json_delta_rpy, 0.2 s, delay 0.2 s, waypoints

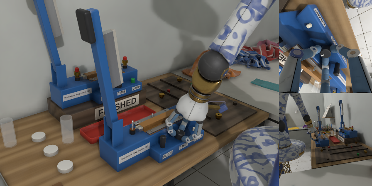R 208 312 57, 26 19 -95, -88 44 -15, 24, tips 0 -20 146, 18 10 146, -17 9 146. Base. Camera -494 504 528, 90 -8 -43, -8 -100 3

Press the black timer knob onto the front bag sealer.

{"arm": {"position": {"x": -0.3, "y": -0.4, "z": 0.4}, "grip": 0.21, "thumb": {"thumb_x": 0.0, "thumb_y": -2.1, "thumb_z": 0.0}, "index": {"index_x": 2.4, "index_y": 1.5, "index_z": 0.0}, "middle": {"middle_x": -1.1, "middle_y": 0.5, "middle_z": 0.0}}, "base": {"forward": 0.7, "left": -0.8, "turn_left": 0.0}}
